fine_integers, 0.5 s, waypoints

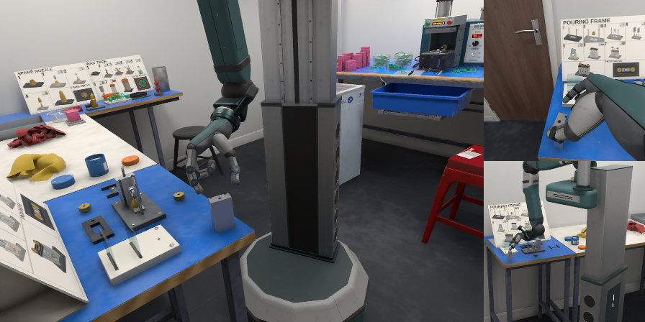R 541 36 900, 48 50 -72, 74 -67 3, 37, tips 15 11 124, 15 82 125, 7 43 74. Base. Camera 969 345 1164, -80 -46 -39, -46 88 -10
54084,3627,90047,-24403,-11086,-10007,3730,1512,1058,12430,1517,8225,12535,669,4350,7376,0,0,0

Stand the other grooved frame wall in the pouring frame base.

54033,3542,89089,-24314,-10375,-10245,3690,1517,1055,12430,1520,8246,12536,670,4351,7388,3,0,4
